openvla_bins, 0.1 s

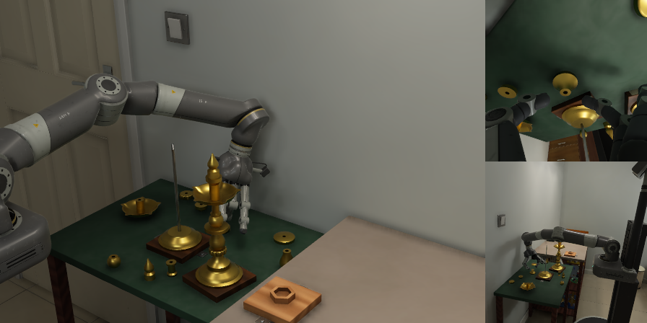R -61 139 1992, -29 92 28, 26 36 -90, 55, tips 0 -40 164, 30 125 157, 0 38 166, -30 125 157. Base. Camera 1002, -3 -91 -41

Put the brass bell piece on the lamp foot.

128 131 129 128 128 128 93 128 128 128 128 128 128 128 128 128 128 128 128 128 128 128
